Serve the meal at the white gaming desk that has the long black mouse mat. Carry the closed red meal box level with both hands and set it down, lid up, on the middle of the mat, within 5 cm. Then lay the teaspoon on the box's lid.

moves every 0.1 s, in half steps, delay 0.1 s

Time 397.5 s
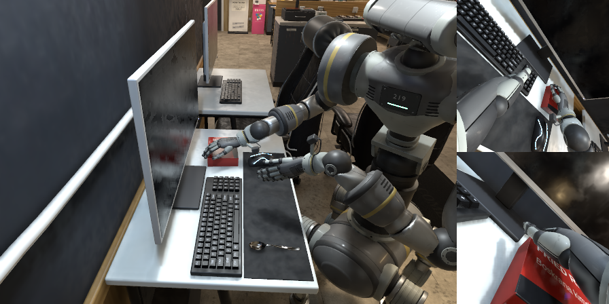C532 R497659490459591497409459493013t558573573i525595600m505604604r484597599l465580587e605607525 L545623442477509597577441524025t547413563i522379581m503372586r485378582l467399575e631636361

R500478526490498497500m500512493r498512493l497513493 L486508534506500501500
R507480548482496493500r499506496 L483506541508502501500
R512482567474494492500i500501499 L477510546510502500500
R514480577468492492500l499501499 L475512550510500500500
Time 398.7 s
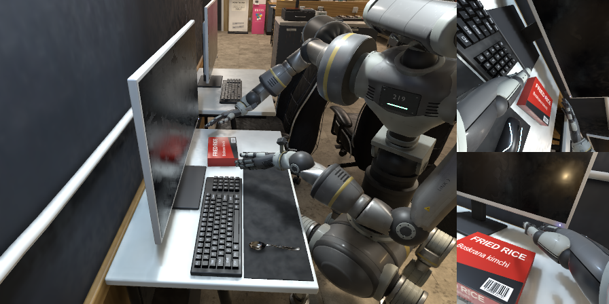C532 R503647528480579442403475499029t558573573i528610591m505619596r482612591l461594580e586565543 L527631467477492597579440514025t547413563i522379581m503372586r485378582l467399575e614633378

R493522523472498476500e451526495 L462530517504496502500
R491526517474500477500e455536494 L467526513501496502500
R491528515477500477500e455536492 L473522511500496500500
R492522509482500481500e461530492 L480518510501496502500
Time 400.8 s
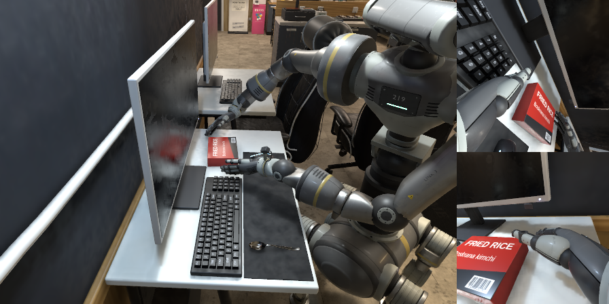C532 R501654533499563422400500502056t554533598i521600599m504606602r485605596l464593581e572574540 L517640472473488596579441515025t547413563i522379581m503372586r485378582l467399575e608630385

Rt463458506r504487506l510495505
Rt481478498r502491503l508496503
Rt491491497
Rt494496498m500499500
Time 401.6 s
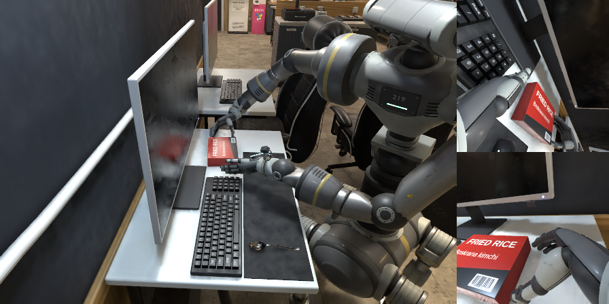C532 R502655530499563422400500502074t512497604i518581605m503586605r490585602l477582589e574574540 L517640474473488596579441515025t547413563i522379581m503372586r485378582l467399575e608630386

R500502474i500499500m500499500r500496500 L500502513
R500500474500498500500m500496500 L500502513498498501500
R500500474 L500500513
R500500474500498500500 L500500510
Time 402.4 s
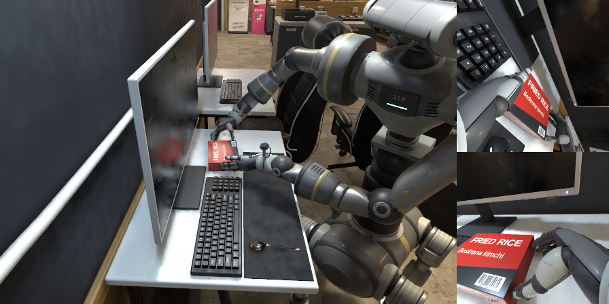C532 R502655520501563422400500499070t512498605i517581606m504580605r490581602l477579590e575573541 L517640478473489596580442516025t547413563i522379581m503372586r485378582l467399575e609630391

R500500474 L500500510
R499502473500496500500t501501500i501500500 L499500511r500501501
R500502474t502506501i502497501m500498500 L500498513502502499500m500501501l499498498
Rt503512501i502493501m500496500 Lm499502502r499503503l499499498
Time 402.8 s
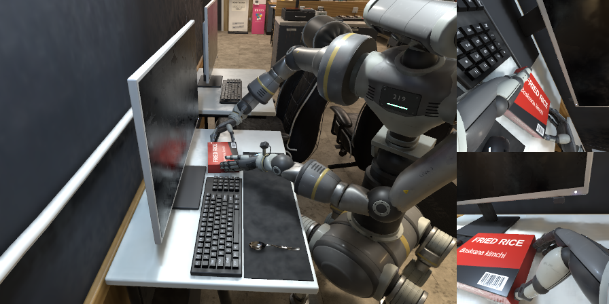C532 R502655517501564423400500498070t509499604i515583605m504580605r490581602l477579590e575572541 L516640479471491595579442518026t547413563i522379581m505369583r486376578l468397572e609631393

Rt504513501i502491501 Lm499503503r498504504l498499498
Rt505511501 Lm498503504r498504504
Rt505506500i503491501m500500501 Lr497503504
R501496484t505500500i503493501m500502500 L504492512m497503504r497504505l497500498
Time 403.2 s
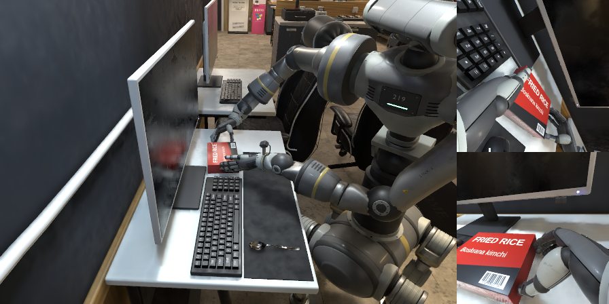C532 R502655517501564423400500498063t507505605i515584604m503577605r490581602l477579590e575572541 L516640479471492595579442519027t546413563i522379581m505369582r487376578l468396571e610631394

R505484484t505499500i503494501e520498502 L509480511m497505506l497500498
R511470481497498500500t506497501e534492504 L512466506r497505506l497500498
R516460475t506497501i503495502m500501500e539484505 L517452499507506502500r498505507l498501499
R517460469e539482505 L517450492m500506508r500506507l499500498
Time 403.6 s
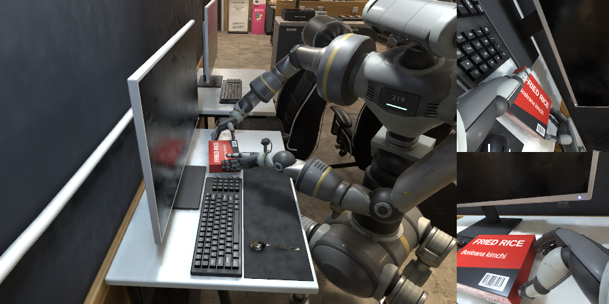C532 R504650515501564423400501499064t507503605i514582605m503579605r490581602l477579590e581569542 L518636477471493595578441519027t546413563i522379581m502368581r483375577l465396570e611632392

R514466469t506497500i503497501m500501500e535488503 L514458492m501507508r501507509l500500498e490494467
R510476474e527496502 L510468500m501509510r501509511l501499497
Rt505498500e513500500 Lm502509509r502510511l501499497
Rt505498500 L504488512m502509510r502510511l501498496
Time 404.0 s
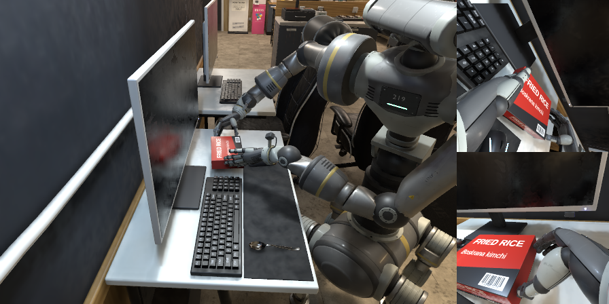C532 R506645512501564423400500499066t507502604i514582605m503580605r490581602l477579590e587568542 L520631474471493595578441519027t547413563i522379581m502369583r484376579l465396570e612632388

R501498489498498501500 Lr502510511l500498495
R500498487i504497501 Lr501510510l500499497
Rt506498500 Lm501509510r501510511l500500499
Lr500511511l500500501
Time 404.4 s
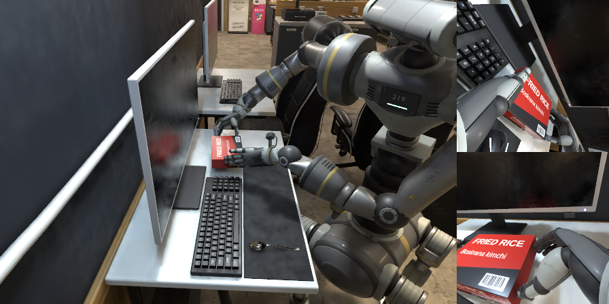C532 R506645512501564423400500499066t507502604i514582605m503580605r490581602l477580590e587568542 L520631474471493595578441520026t547413563i522379581m504370584r485376580l466396570e612632388

R502492480 L505484506507508502500m500510510
R507480464497498500500e516494501 L508472491m500509509r500510510
R517470444497500500500e534496499 L515460471510510503500m500509509r500511510l500501500e477484432
R525462425497500500500e550498496 L523452452510510503500m500509509r500511510l500501501e480480409
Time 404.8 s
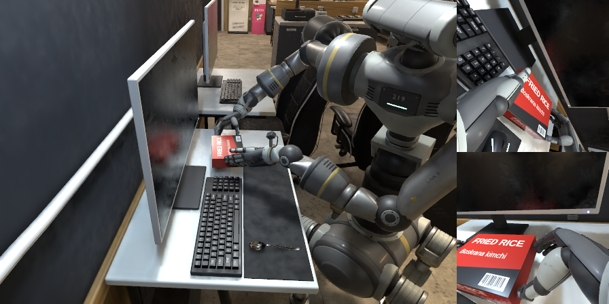C532 R508641508500564423400500500066t507501604i514582605m503580605r490581602l477580590e591566542 L521627469472493596579441519026t546413563i522379581m504371585r486377581l466396570e611631382

R535464412497500500500t506498501e552496495 L532458437507512502500
R546476406498502501500 L541470433507512502500r499511511
R553494406498502501500 L548486432508512501500r499511511e532494414
R556506406497500500500 L554500433508512501500e542492414
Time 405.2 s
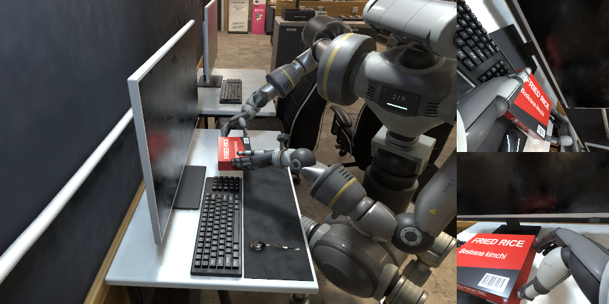C532 R516637491497564423400500504067t507501604i514582605m503580605r490581602l477580590e602565541 L528622453474493596579441517025t547413563i522379581m504371586r486378581l466396571e615630363

R559514406496500501500 L558510435
R560518408496500501500 L557512436508512504500
R561520409497502500500 L558514437510512503500
R560520408t506499500 L557514436508512501500m499508508
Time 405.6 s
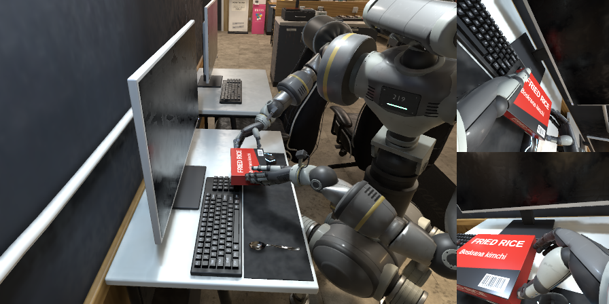C532 R528641475495564423400500507067t506501604i514582605m503580605r490581602l477580590e609569539 L540626436477493597580441514025t547413563i522379581m504372586r485378582l466396571e627627345

R560520411498500501500t506500500 L556516439508512501500
R556520416498500501500 L553516444
R548524425497500500500t507499501 L548520455508510501500
R539526437 L540520467508510501500
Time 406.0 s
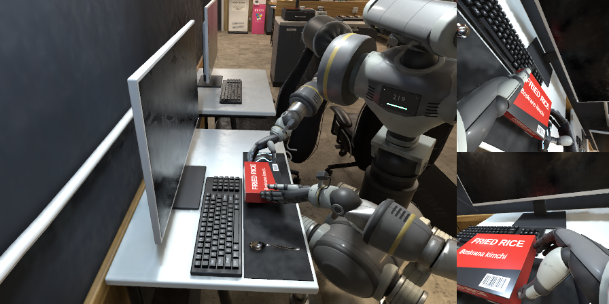C532 R540646460493564423400500509067t506501604i514582605m503580605r490581602l477580590e616578535 L550632421480493598580441512025t547413563i522379581m503372586r485378582l466396571e637618330

R529528450497498500500 L528524478508510501500
R519530462 L521526491
R512530473t507498500 L512524503m500508507
R507526482t507499500 L508518514
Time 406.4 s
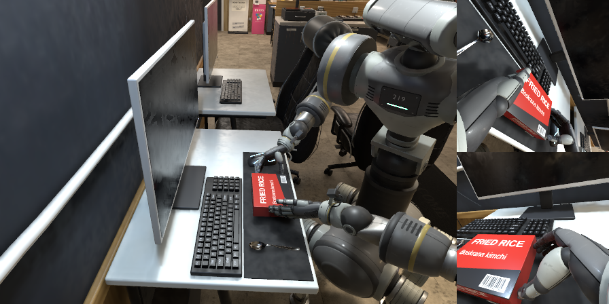C532 R544653454493564423400500510067t506501604i514582605m503580605r490581602l477580590e620586532 L554638414481493598580441511025t547413563i522379581m503372586r485378582l466396571e638611323

R502516486t507500501 L505508519m501507507
hold
Rt506499501 Lr499510509
L503496520m498507507
Rt506501500i503496501 Lr498510509
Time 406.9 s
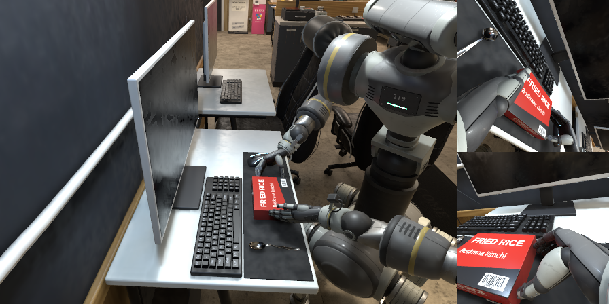C532 R544654454493564423400500509067t507501605i515582605m503580605r490581602l477580590e620587531 L554640414481493598580441511025t547413563i522379581m505373587r487379583l466396571e638611323

R502502493t506503501i503495501m500499500 L503494513
R502502503 L503494500m497506506r497509508
R501498512t505502501i503495501 L501488489
R499490516t504500500i502497500 L501478482r498507506
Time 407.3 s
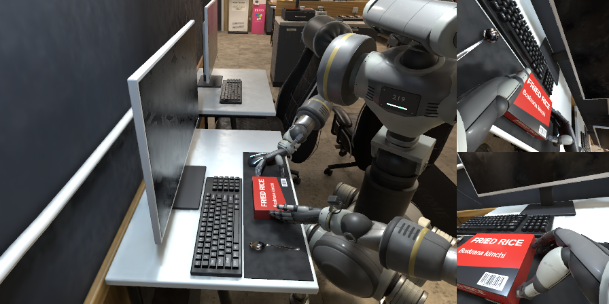C532 R545654456494563423400500508063t510503605i517579606m503579605r490581602l477580590e621586531 L554640412483491598580441509023t547413563i522379581m503377591r484384588l466396571e635606320

R498482517m500501500 L500464477m500503503r500505505
R498478514t501495499i500503500 L499450476m501495495r501499499
R497478512 L498446478m501493493r501493494
R497478510m500501500 L501456484r501491491
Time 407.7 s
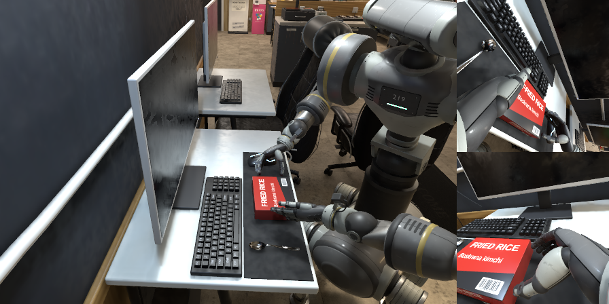C532 R544650459494563423400500508068t512499605i518581606m503580605r490581602l477580590e620581533 L554630407484489598581441507024t547413563i522379581m503374589r484386589l466396571e633596315

R498482507t500499500 L500472490r501493493
hold
hold
Lr500499499
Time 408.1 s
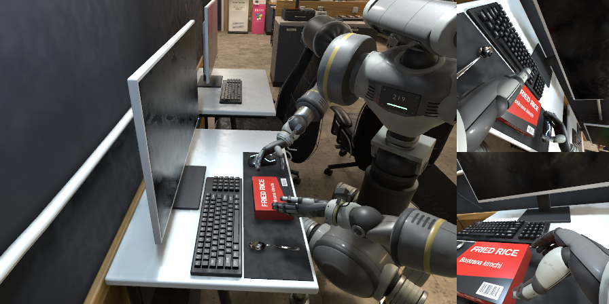C532 R544648459494563423400500508069t512498604i518581606m503580605r490581602l477580590e620579534 L554627406484489598581441507025t546413563i522379581m503372586r485379582l466396571e633593313

L500498500
R500500500 Lt503501500i500501501
Lt516516509i499508509m500505505r500502502l501501501
Lt518540525i497517516m500514512r501509509l502503504
Lt500564537i496524518m500528516r503515513l505507508
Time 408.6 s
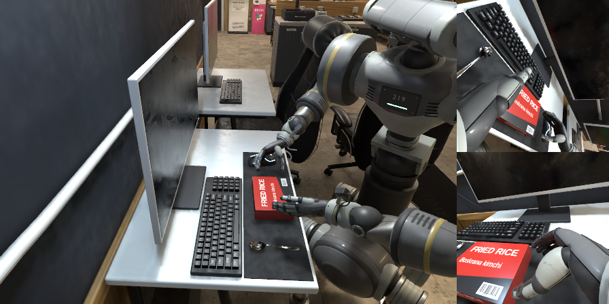C532 R544648459494563423400500508069t512498604i518581606m503580605r490581602l477580590e620579533 L554626406484489598581441506029t555420567i522383586m503374589r485379583l467397572e633593313

Lt464577534i497522514m500528513r503521514l508513512
Lt454562519i498515508m500521508r503521512l508512511
Lt463534505m500513503r502516508
Lt483518497r501510504l502503502
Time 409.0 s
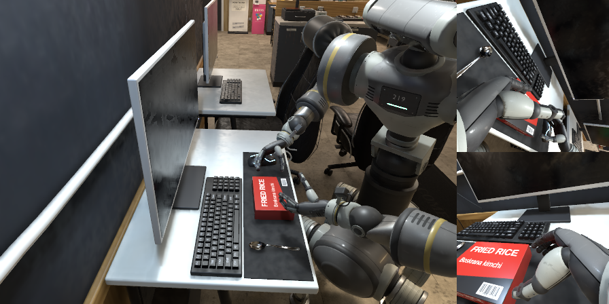C532 R544648459494563423400500508069t512498604i518581606m503580605r490581602l477580590e620579533 L554626406484489598581441506080t527499606i518409604m503405605r489403600l475409584e633593313

Lt491508498l501501501
R497498500 L498502497498500497500t494498500i500506501m500505500r500505500l501502501
R490498500 L495502494491500492500t496491501i500509501m500507500r500507500l501504502
R486496501 L490502490483500485500t498488501i500511501m500510500r500509500l501506503
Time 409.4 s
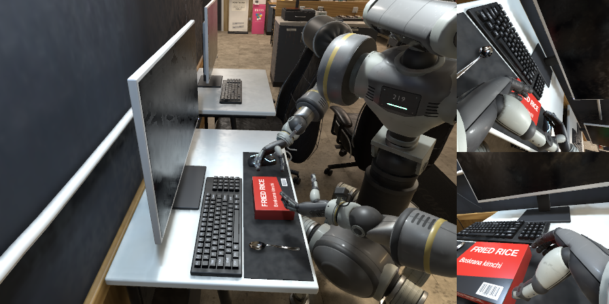C532 R543647459494563423400500508069t512498604i518581606m503580605r490581602l477580590e619579534 L554627406484491598580440507081t514507604i518415605m503412605r490412602l476414587e633592313

R484496502 L486504485477500480500t500488500i500511500m500511500r500510500l500506503e485478494
R484496502 L484506482474498477500t500490500i500511500m500511500r500511500l500505503e477468493
R483496501498502501500 L482508483472498476500t500490500i500511500m500511500r500511500l500506503e472468496
R483494501 L482506483470498475500t500490500i500511500m500511500r500511500l500508502
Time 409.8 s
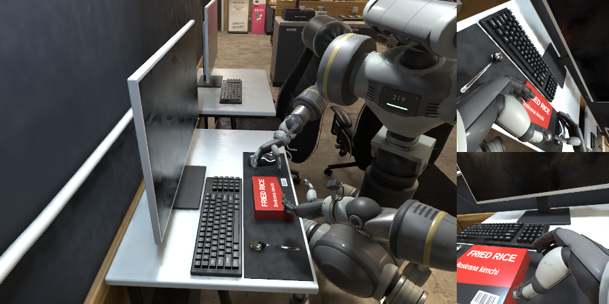C532 R540647460494563422400500508069t512498604i518581606m503580605r490581602l477580590e616579535 L551628403483510598570431519053t513493605i518429605m503426605r490425602l477421590e629587312

R481494502 L482506481469496476500t500489500i500511500m500511500r500511500l500510501
R476494501 L481508482470494478500t500490500i500511500m500511500r500511500l500511500
R473494501 L482510483468494479500t500492500i500505500m500510500r500511500l500510500
R473492501 L483510485468494479500t500497500i500504500m500505500r500505500l500510500
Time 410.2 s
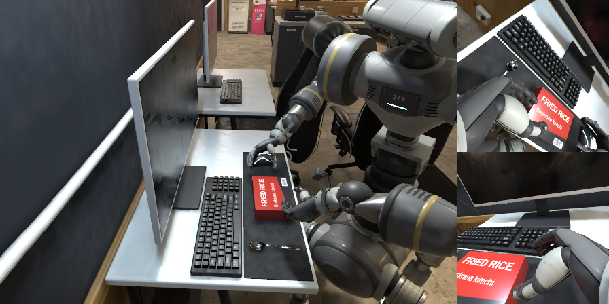C532 R535645460493562422400500509069t512498604i518581606m503580605r490581602l477580590e611579537 L547631399484534593556426537028t513481605i518442606m504439605r490439602l477434592e621580312

R471492502 L485512484467492480500m500501500r500504500l500505500
R471492502 L486514485468492482500t500492498i500506499m500502499l500504500
R471492502498500501500 L485514487468490482500t500499500i500501500m500502500e449466522
R471492502 L485514487468490485500t500495498i500503499m500502499
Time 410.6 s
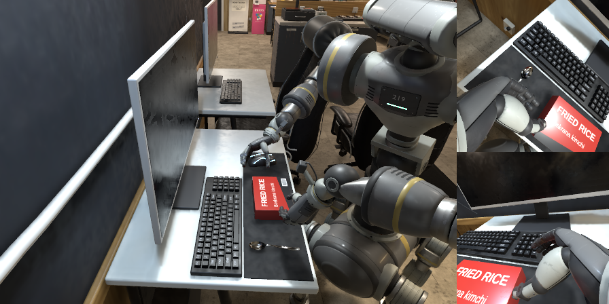C532 R529644460493562422400500509069t512498604i518581606m503580605r490581602l477580590e605579538 L544634395486556581543430556018t513476604i518446605m504443605r490444602l477441592e611574316

R473492501 L485514487466490486500t500502500i500498500m500501500
R473492501 L486516485466488486500
R471492502 L485516487466488489500
R472492504498500501500 L487516490464488490500
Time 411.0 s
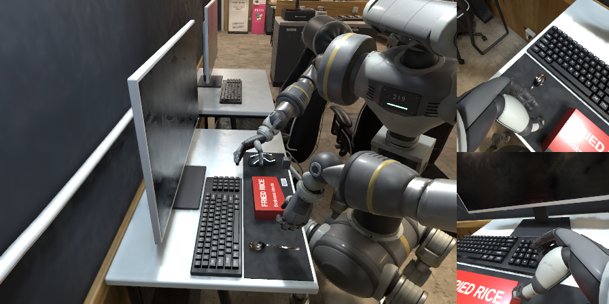C532 R523642460493562422400499509069t512498604i518581606m503580605r490581602l477580590e599578540 L541638391487576564530442575018t513476604i518445605m504445605r490444602l477442592e600569323

R473492501 L487518490465486491500
R474492500 L487520490465486491500
R477494500 L489520489465486494500
R481496502 L488520491464486495500
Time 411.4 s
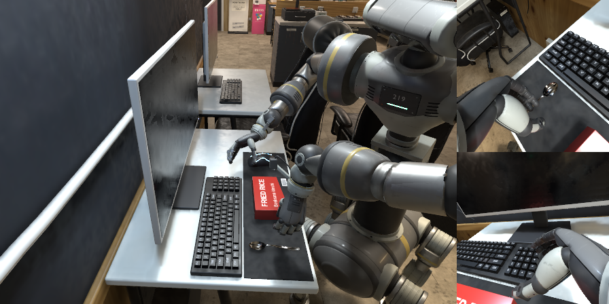C532 R518640460493561421400499509069t512498604i518581606m503580605r490581602l477580590e594578540 L538643388487590541519461590019t513476604i518445605m504445605r490444602l477442592e590567332

R484496502 L490520490464486495500e462516549
R487496503 L488522491465486494500e471536548
R488496501 L490524490466486496500e477546546
R488496501 L489518493470490498500e483542541
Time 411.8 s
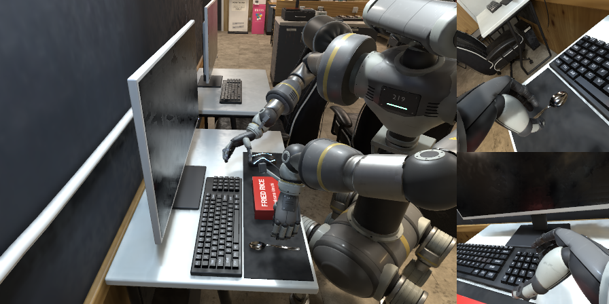C532 R514639461492561421400499509069t512498604i518581606m503580605r490581602l477580590e591577541 L536647385488598515508485599019t513476604i518445605m504445605r490444602l477442592e583573342

R488498501 L494514495478492497500e489532531
R490498500 L496508498486494498500e493520521
L499504498
hold
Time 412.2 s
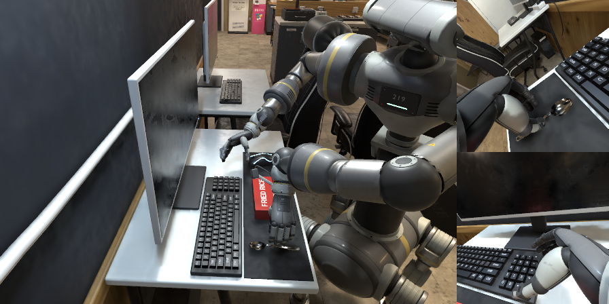C532 R512639461492561421400499509069t512498604i518581606m503580605r490581602l477580590e589577541 L535650384489599501503500600019t513476604i518445605m504445605r490444602l477442592e582578347

hold
L499516498e506520501
L499530498500502500500e511540501
L499534498e512544503
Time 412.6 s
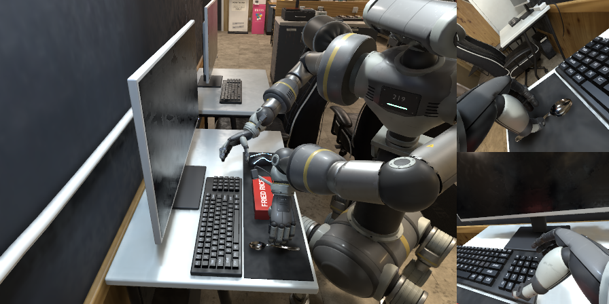C532 R512639461492561421400499509069t512498604i518581606m503580605r490581602l477580590e589577541 L535652383489599500502500600019t513476604i518445605m504445605r490444602l477442592e583582347

L500528500e510534503
L500524500e508528504
L500520500e508524504
L500512500e505514504
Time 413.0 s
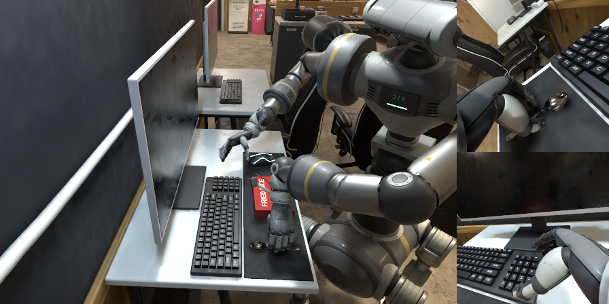C532 R512639461492561421400499509069t512498604i518581606m503580605r490581602l477580590e589577541 L535658383489599500503500600019t513476604i518445605m504445605r490444602l477442592e585588348

Le501506502
hold
hold
Li500501500m500501500r500502500l500502500
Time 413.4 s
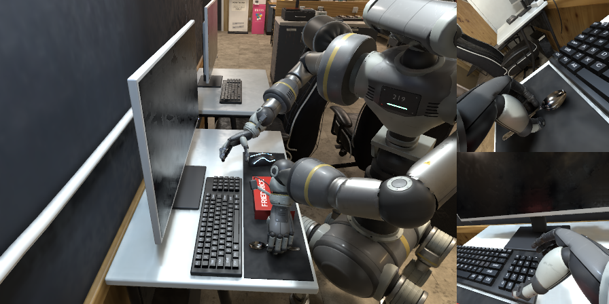C532 R512639461492561421400499509069t512498604i518581606m503580605r490581602l477580590e589577541 L535659383489599500503500600019t513476604i518445605m504445605r490444602l477442592e585589348

Lt500496500i500504500m500504500r500505500l500506500
Lm500504500r500505500
Li500504500m500504500r500505500l500506500
Lt500497500i500504500m500504500r500505500l500506500
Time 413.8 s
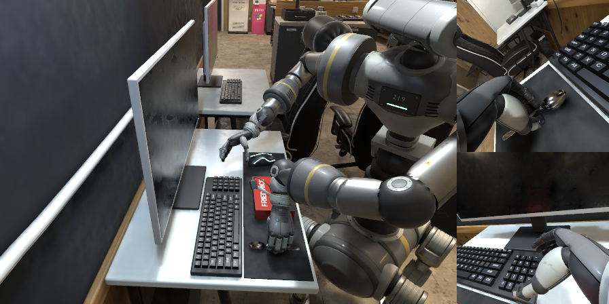C532 R512639461492561421400499509069t512498604i518581606m503580605r490581602l477580590e589577541 L535659383489599500503500600012t513473604i518449605m504449605r490449602l476448592e585589348

Lt500497500i500504500m500504500r500505500l500506500
Li500504500m500505500r500505500l501506500
Lt500497500i500505500m500505500r500505500
Lt500497500i500505500m500505500
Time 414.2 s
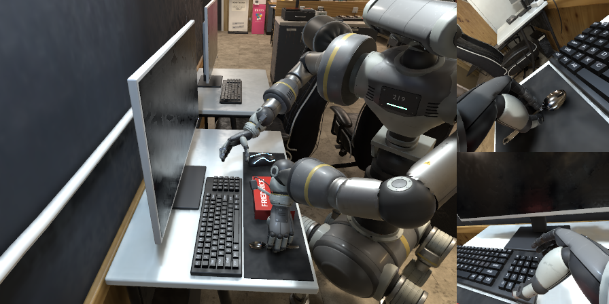C532 R512639461492561421400499509069t512498604i518581606m503580605r490581602l477580590e589577541 L535659383489599500503500600004t513470604i518453605m504454605r490455603l477455592e585589348

Lt500496500i500505500m500504500
Lt500498499i500501499m500500499r500503500l500502500
Lm500499499
hold
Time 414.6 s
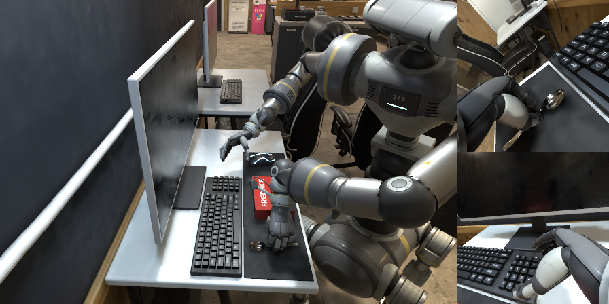C532 R512639461492561421400499509069t512498604i518581606m503580605r490581602l477580590e589577541 L535659383489599500503500600002t513470604i518455605m504456605r489458603l477457592e585589348

Lt500496499i500501499m500501500r500503500l500502500
Li500502500r500501499
Lr500501499
Lt500498500r500502499
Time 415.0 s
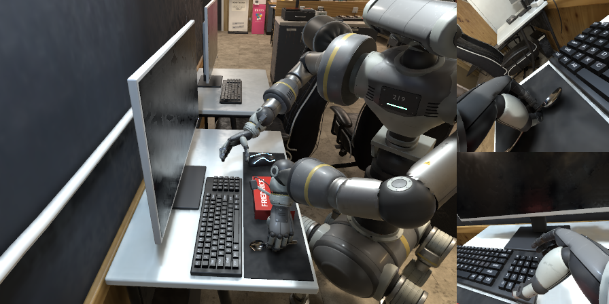C532 R512639461492561421400499509069t512498604i518581606m503580605r490581602l477580590e589577541 L535659383489599500503500600000t513468604i518455605m504456605r489460602l477459592e585589348

L500498500i500503499r500501500
L500490500
L500482500e505504494
L500470500l500501500e509510493
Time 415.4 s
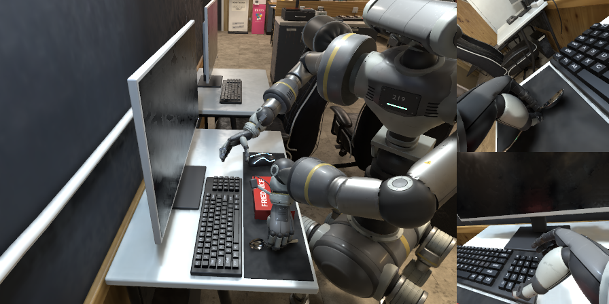C532 R512639461492561421400499509069t512498604i518581606m503580605r490581602l477580590e589577541 L534657383489599501503500600000t513468604i518456605m504457605r489460602l477459592e585589347

L502462499i500501500e511512491
L500460500e509510493
L500468500e509514495
L499482498e506510498
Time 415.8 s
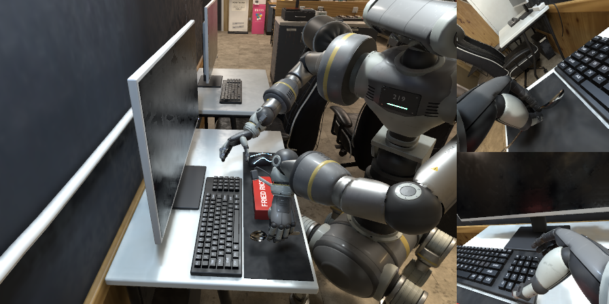C532 R512639461492561421400499509069t512498604i518581606m503580605r490581602l477580590e589577541 L535649383489599501503500600000t513468604i518456605m504457605r489460602l477460592e588592346

Li499502499
L500498500
hold
L501498504500502500500t500498499r500501500
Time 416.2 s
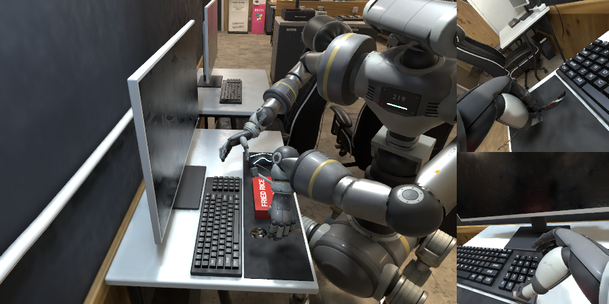C532 R512639461492561421400499509069t512498604i518581606m503580605r490581602l477580590e589577541 L535648383489599501503500600000t513468604i517457605m504457605r489460602l477460592e588592345

L502492516500508500500
L505484532500516500500
L506474551500524500500t499498500r500501500
L509470564500532500500e486498521
